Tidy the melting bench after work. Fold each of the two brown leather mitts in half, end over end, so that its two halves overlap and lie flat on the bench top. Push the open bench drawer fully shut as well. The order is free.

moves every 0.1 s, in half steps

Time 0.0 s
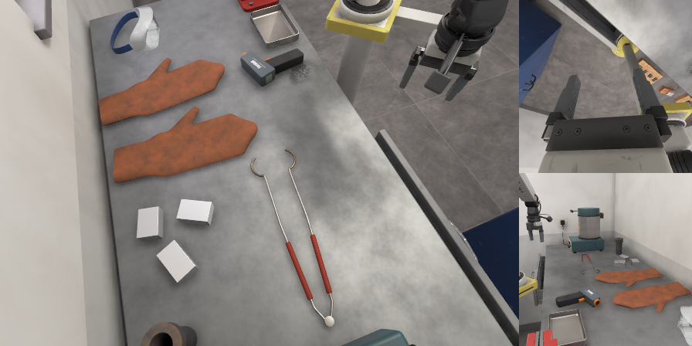C563 R568600345500600500409500541068

hold
R492502504500498500500
R479506513500494500500
R457510526500490500500
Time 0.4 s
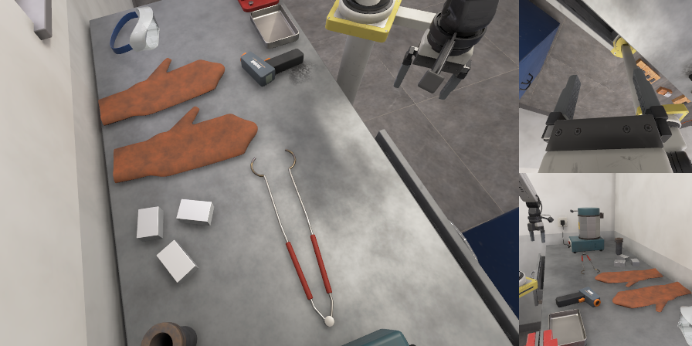C563 R564601347500600500408500538068

R436516541500484500500
R420520552500480502500
R415522556500478502500
R411522556500478502500
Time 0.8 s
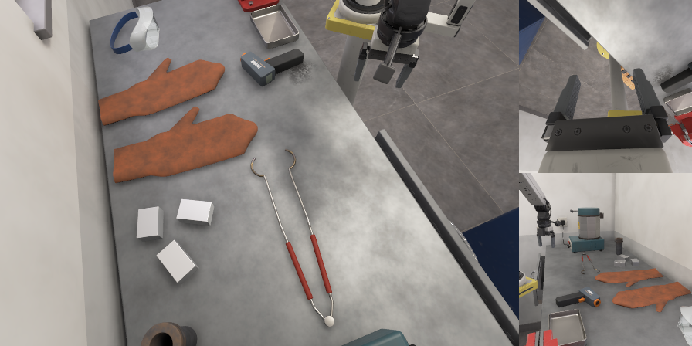C563 R547605358500600500403500525068

R411522556500478502500
R411522558500478502500
R411522556500478502497
R411522556500478502500
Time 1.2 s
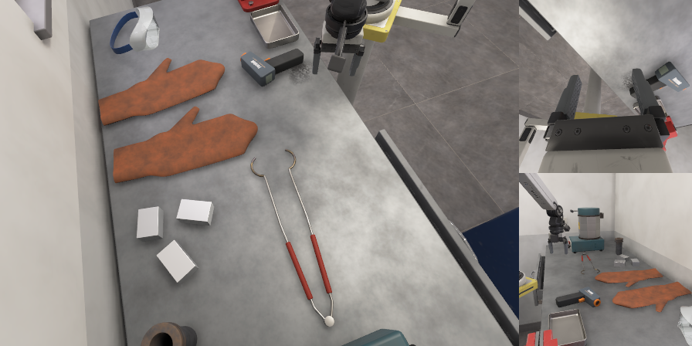C563 R528610370499600499400499509065

R411522556500476502500
R411522556502476502500
R409524556502478502500
R409522556500478502500
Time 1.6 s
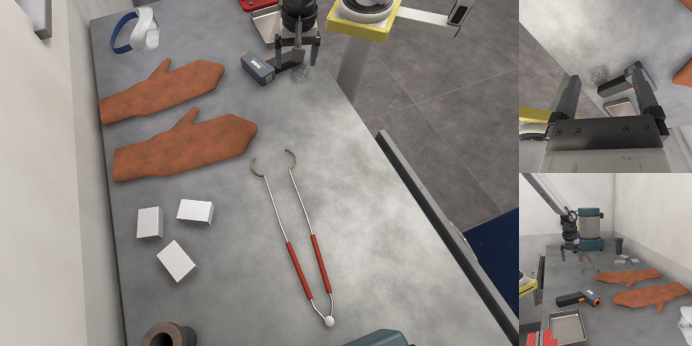C563 R509615382499600499400499492065

R409522556500478502500
R409522556500476502500
R409522556500476502500
R409524556500478502500
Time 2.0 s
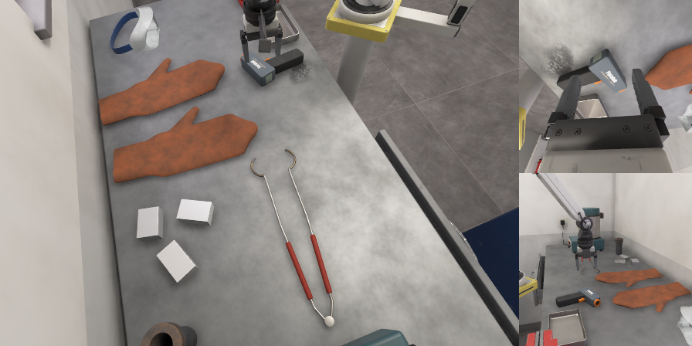C563 R490620394498600498403498475065

R409524556500478502497
R410526554502478502500
R414532552502480502500
R426546546500486502500
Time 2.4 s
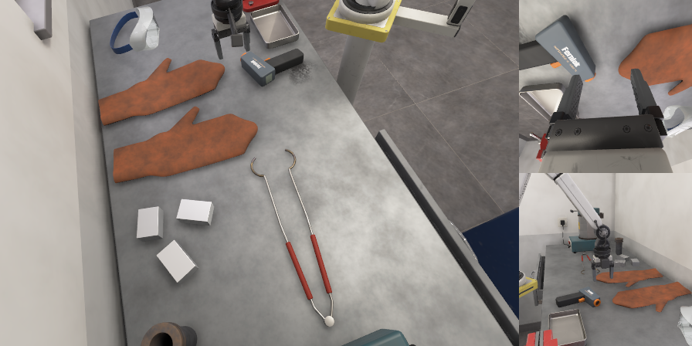C563 R474625404498600499408497462062

R440560537500492502500
R457560526500496502500
R473546515
R484526509
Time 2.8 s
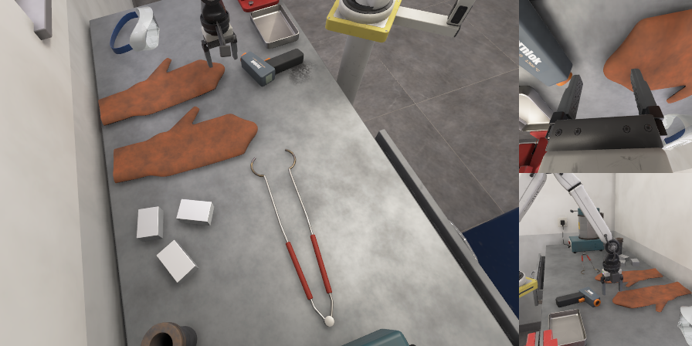C563 R463637411497600498409496459062

hold
R498502500
hold
hold
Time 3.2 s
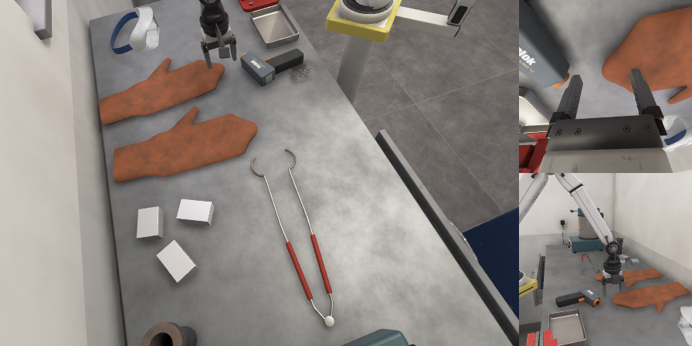C563 R463638411497600498409496459062

R498494500
R494488502500498500500
R488488507
R482494509
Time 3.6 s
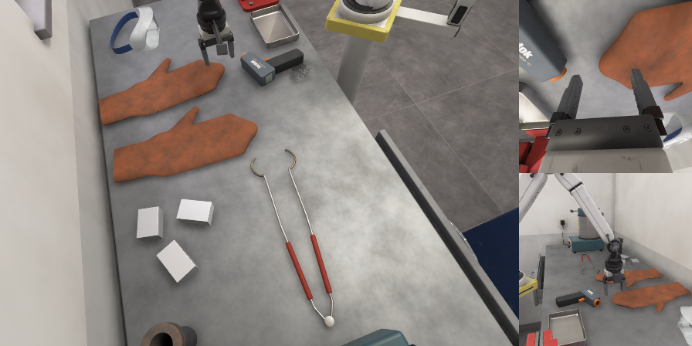C563 R461636412496600498409496458062

R482504509
R484512507
R490512504500498500500
hold
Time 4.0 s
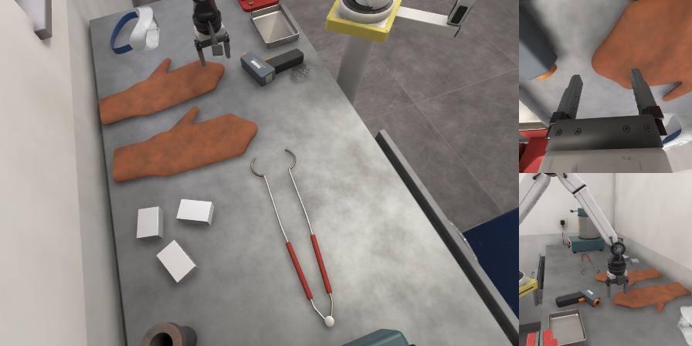C563 R458638413497600498410496457062

hold
hold
R500502500
R500508500
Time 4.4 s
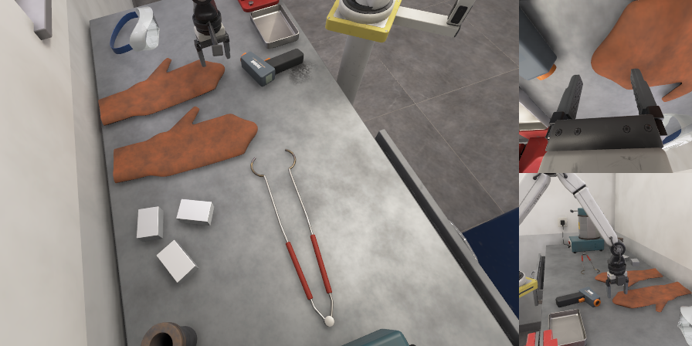C563 R458638413497600498410496457062

R500512500500502500500
R498512500
R498512500
R500512500
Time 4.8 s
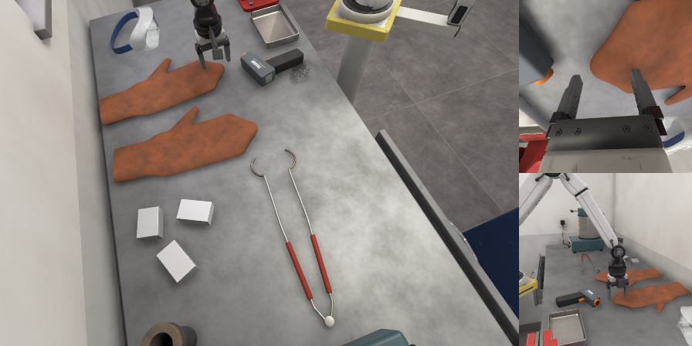C563 R458641413497600498409496458062

R500510500
R500510500
R500512500
R500512500
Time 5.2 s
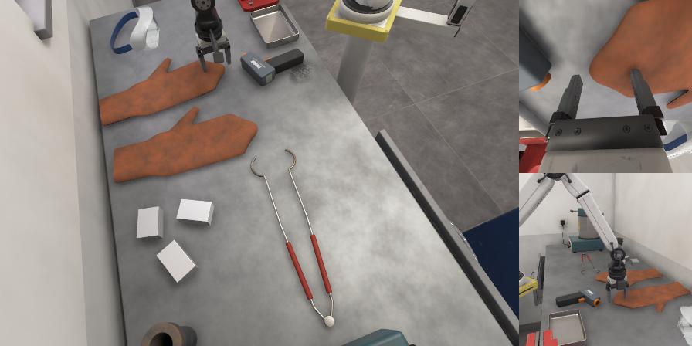C563 R458643413497600498409496458062

R500512500
R500512500
R500512500
R500510500
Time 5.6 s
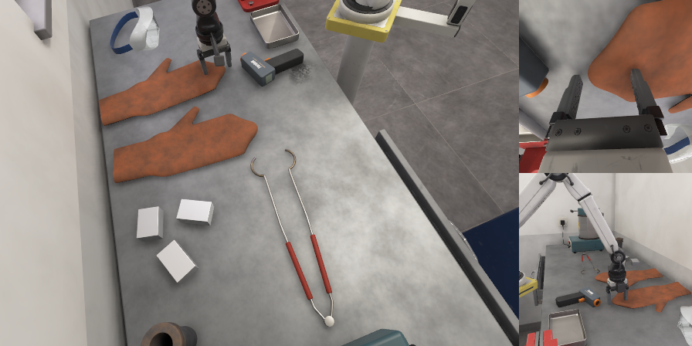C563 R458645413497600498409496458062

R500510500
R500512500
R500512500
R500512500
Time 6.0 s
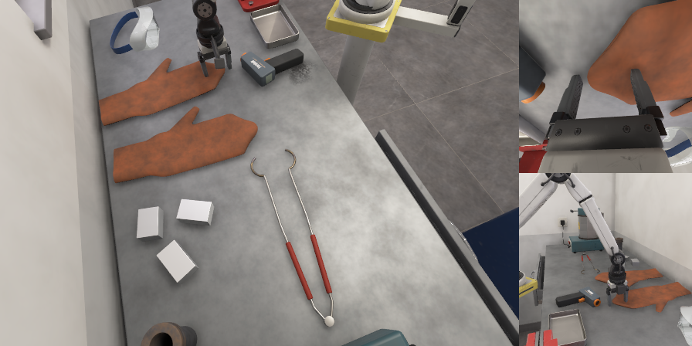C563 R458647413496600498409496458062

R502500500
hold
hold
hold
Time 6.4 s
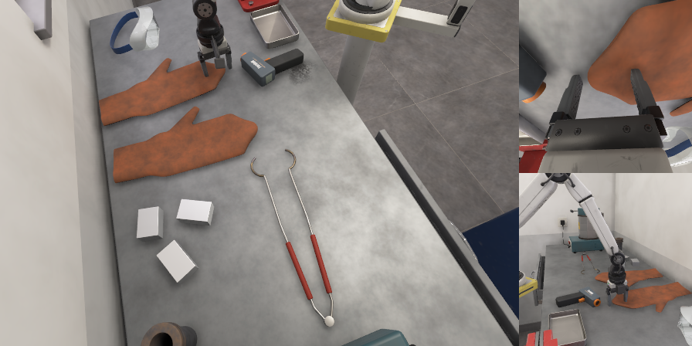C563 R458647413496600498409496458062

hold
hold
R500504502
R500506502500500500485
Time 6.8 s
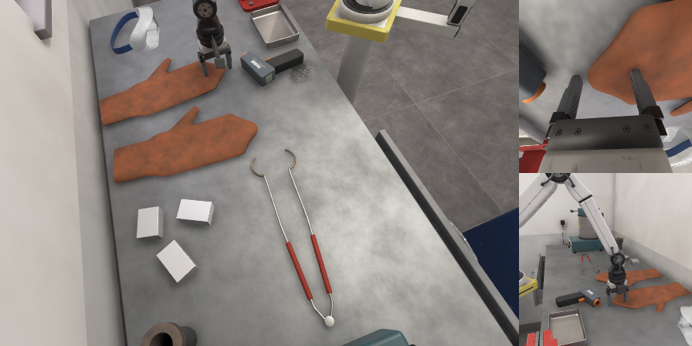C563 R458647413496600498409496458060

R504504502
R510504504500500500482
R510506504500500502500
R510506504500500502490
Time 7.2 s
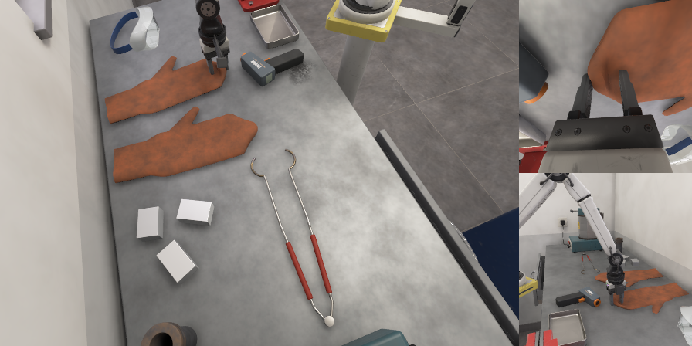C563 R459647414494600498410493458025

R510504506498500504490
R510504506498500504490
R510504506498500502490
R508502504498500500491
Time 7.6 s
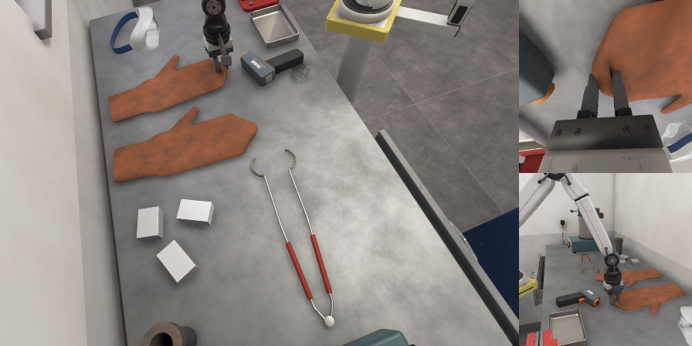C563 R461647414491600496410490458014

R506502502500500500492
R504502502500500500493
R502502502500500498493
R500500500500500498494
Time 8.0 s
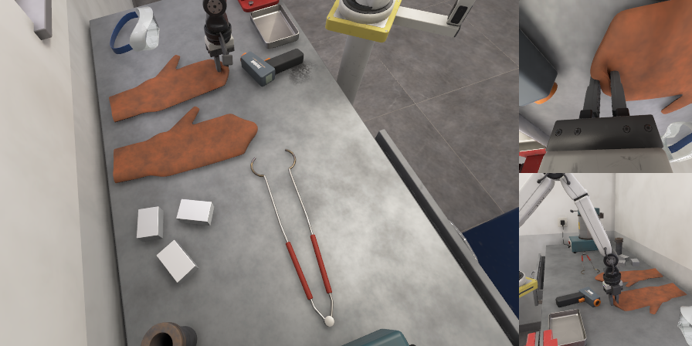C563 R461647415492600496410491458013

R500490500500500500494
R498474500500500500494
R494450498
R488428495
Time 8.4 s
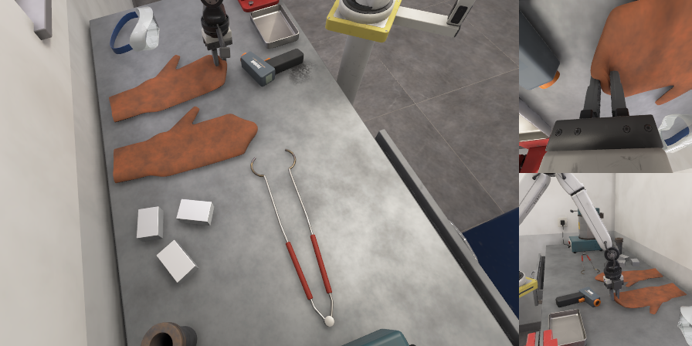C563 R460639414492600496410491458012

R477418489500500502500
R467418486
R457424480498500502500
R449430476498500504500
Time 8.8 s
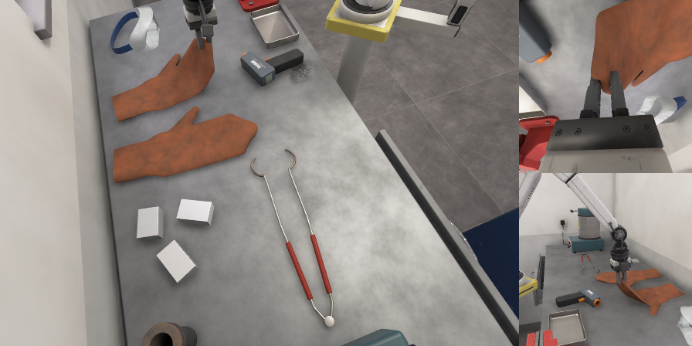C563 R453623411490599495410489458012

R441440473
R434450469
R428462467498500502500
R422472466498500504500
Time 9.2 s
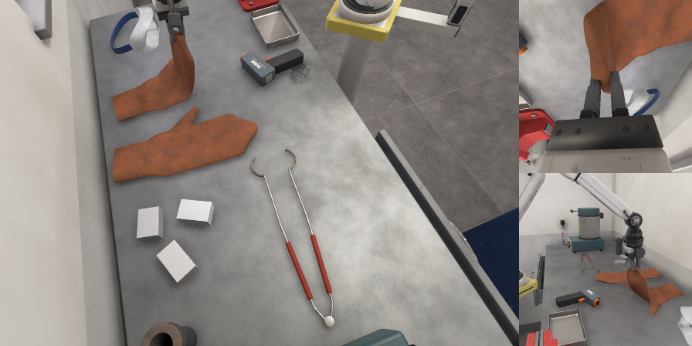C563 R438612404488599494410487458012

R420486464
R420498462498500502500
R420510464498500504500
R420520466
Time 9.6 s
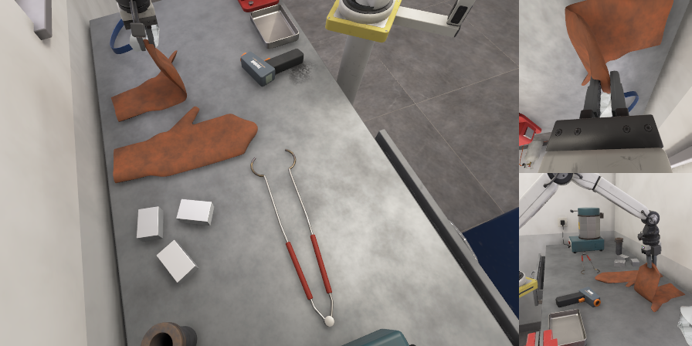C563 R421613396486599494410485458012

R426532467
R436538469498500504500
R453532478
R469522487
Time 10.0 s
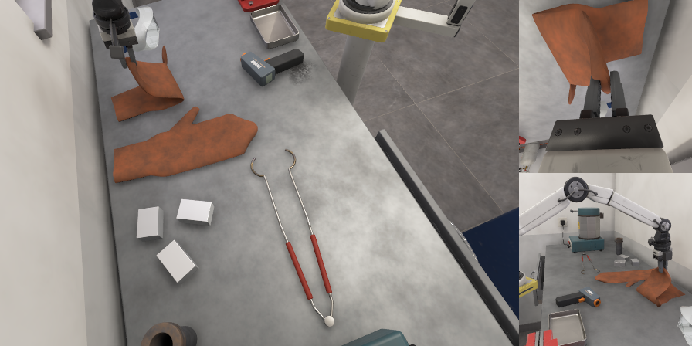C563 R409620391485599493411483458012

R486512495
hold
R500500500
hold
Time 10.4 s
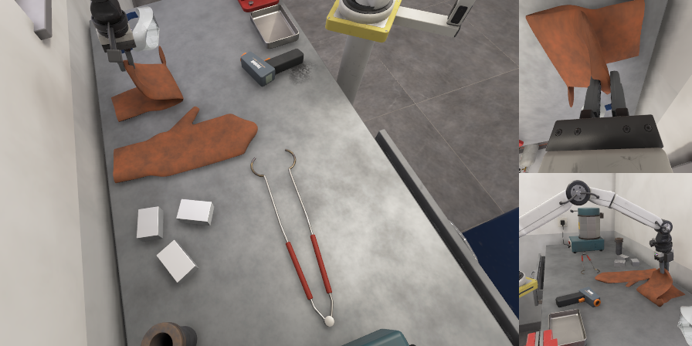C563 R408621390484599493411483459012

hold
R490512494498500502500
R477526489498500506500
R467540484496500508500
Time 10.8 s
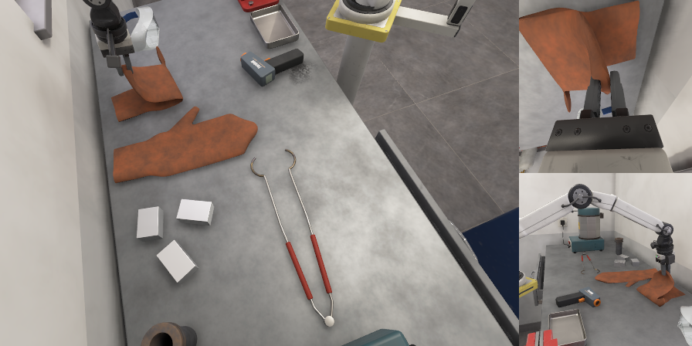C563 R405624389482598492411480459012

R461550480496500508500
R463556480496500506500
R469552483498500504500
R479542489
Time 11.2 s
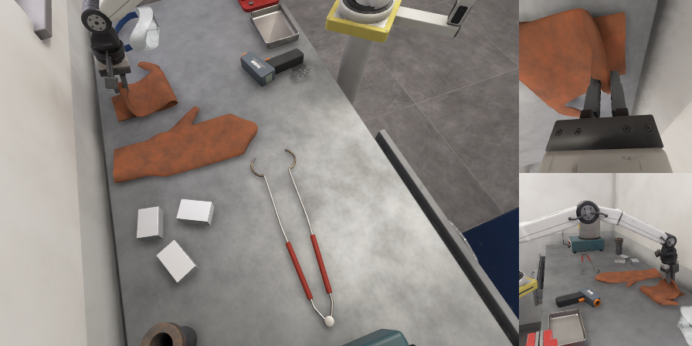C563 R398635385478597490412476459012

R486530493500500500516
R486516493
R484504491500500500537
R482498491
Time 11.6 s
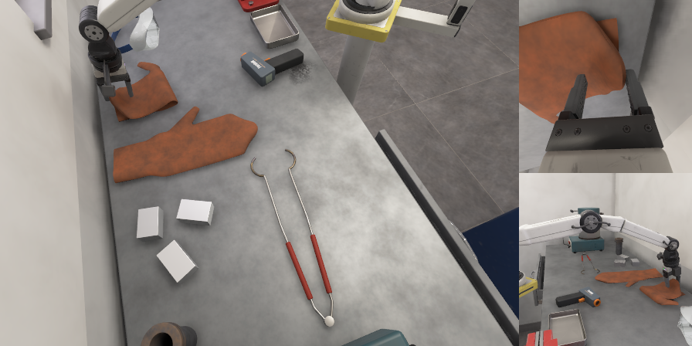C563 R395638383479597490412476459059

R480494491
R484488493
R488484495
R494488496
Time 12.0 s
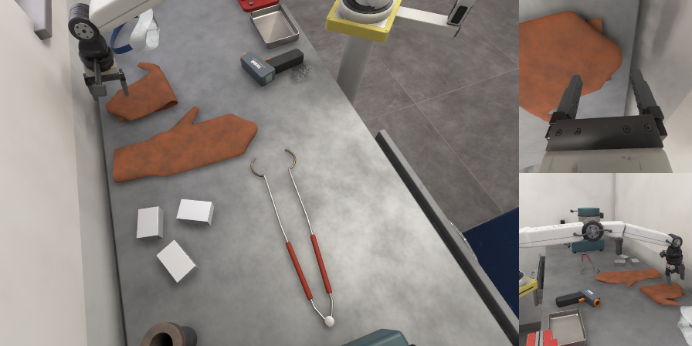C563 R392636382479597490412476459062

hold
R500498500
hold
R500496500
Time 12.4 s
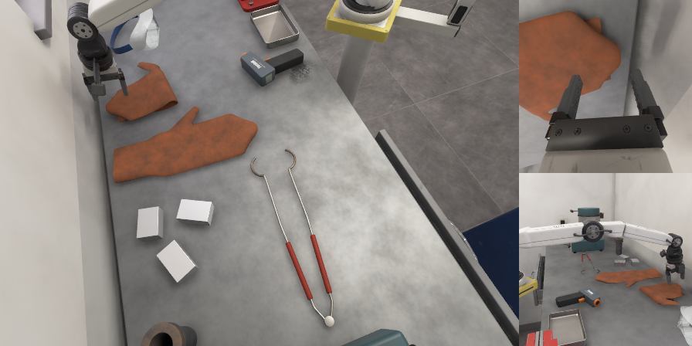C563 R391635382479597490412476459062

R500486500
R504472498
R520464495
R540464490502502498500
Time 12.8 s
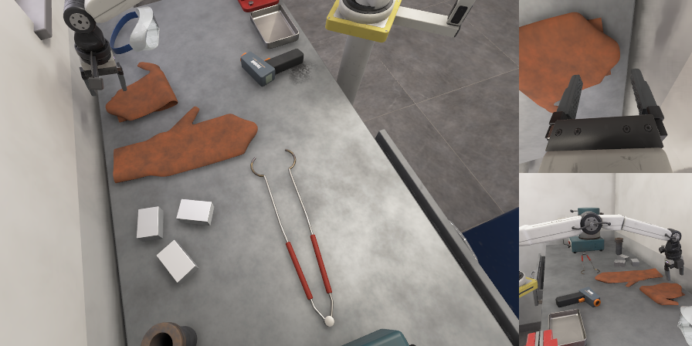C563 R394629381479597490412476459062

R557472485502504496500
R571486483502504494500
R581496480502504494500
R593500476502504494500
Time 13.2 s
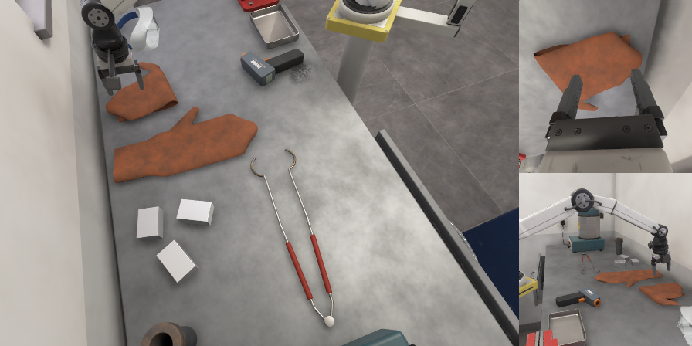C563 R410627377482598492410480462062

R603500473504504494500
R607500473504506492500
R607502473502506492500
R607502473502504492500
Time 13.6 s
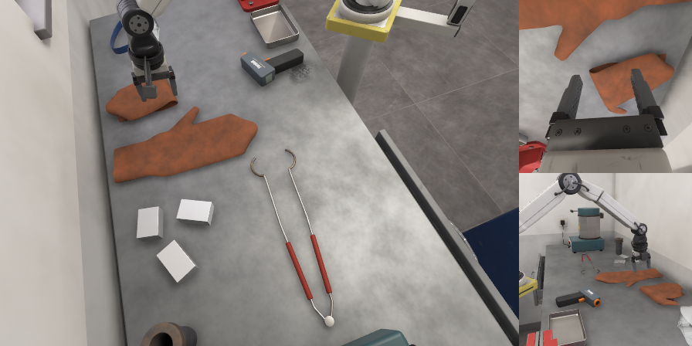C563 R433627371486599494407485465062

R607500473504504492500
R607500473504506492500
R607500473504506492500
R607500473504506492500
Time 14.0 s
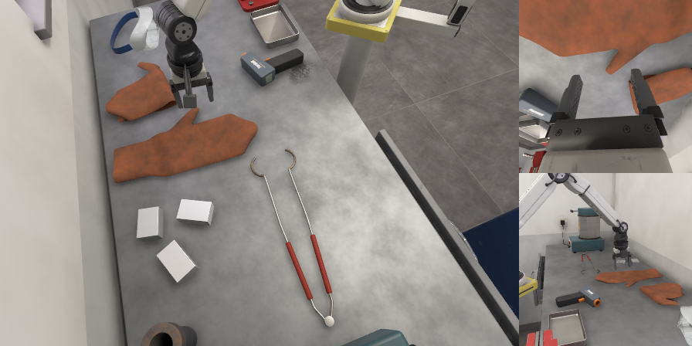C563 R456627365492600498406491468062

R605502473502504492500
R601510473502504492500
R593524476502504494500
R575546480
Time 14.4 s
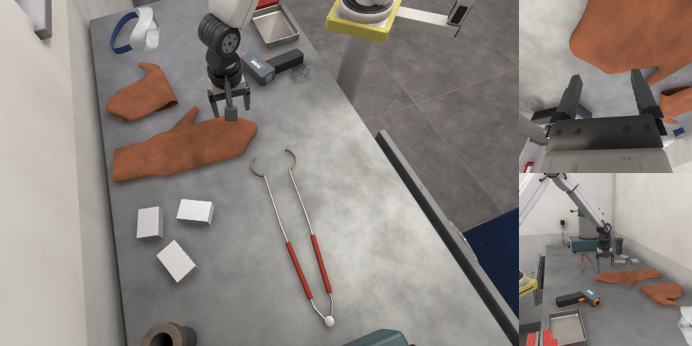C563 R476630360496600499404496471062

R557560485
R538554490500500498500
R522536493
R510518498
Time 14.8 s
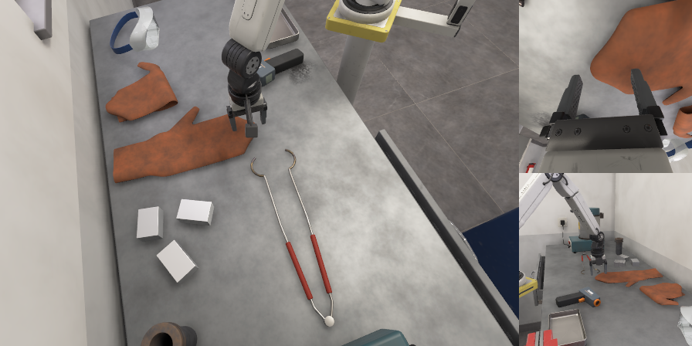C563 R483640358497600499404496471062

hold
hold
R498500500
R498510502
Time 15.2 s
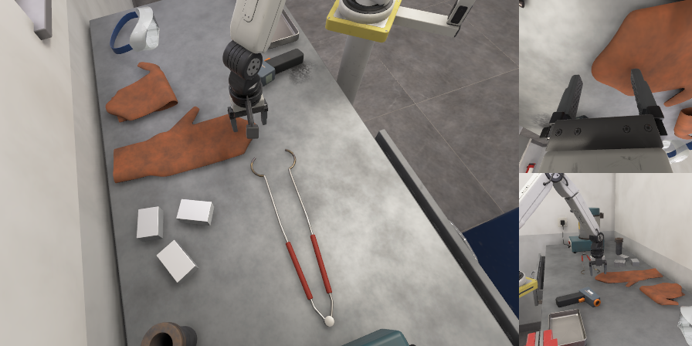C563 R484641358497600499404497471062

R500520504
R500526504
R500528502
R500524500
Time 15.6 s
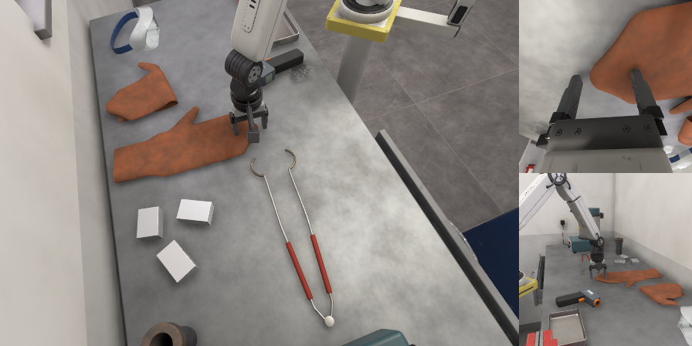C563 R484646359497600499404497471062

R500518500500500500485
R502510502500500502500
R508506504500500502482
R512506505500500502500
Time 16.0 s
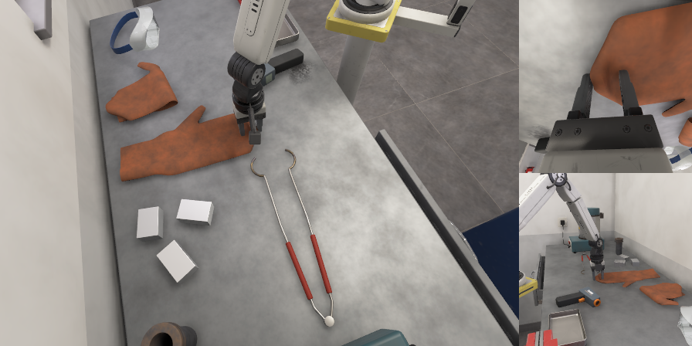C563 R484647359495600498404494471033

R512506505500500502490
R510506506500500504490
R510506504498500504490
R512504503498500502490
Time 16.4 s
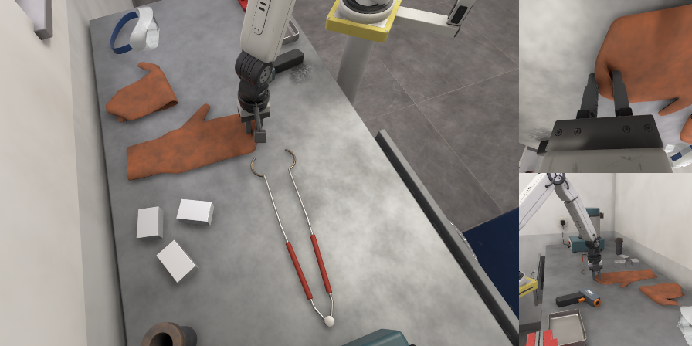C563 R486647359491600497405491472017

R510502504500500502491
R506502504502500500491
R502502502502500498493
R502502502500500498493
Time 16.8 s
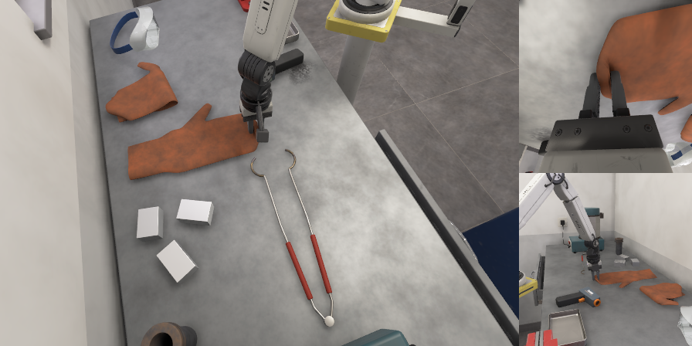C563 R487647360491600497405491471013

R502500502500500500493
R500490502
R498474500
R494450498
